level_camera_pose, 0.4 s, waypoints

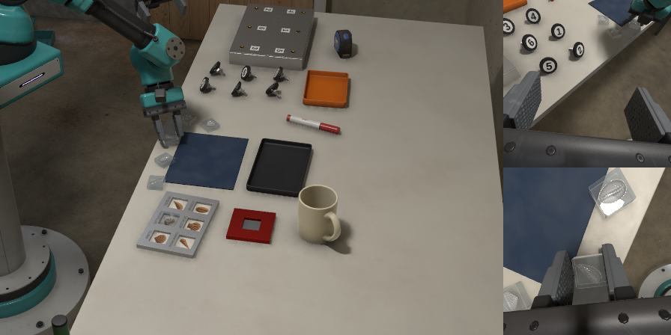R -177 1121 1628, 23 85 -48, -94 6 -35, 34. L -217 1003 2021, 46 41 -79, -87 4 -49, 94. Camera 1149, 1 60 80, 100 -1 0
R456780657523585452406506465034 L446751755546541421413504451094

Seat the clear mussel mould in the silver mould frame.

R457775653527584453410504456000
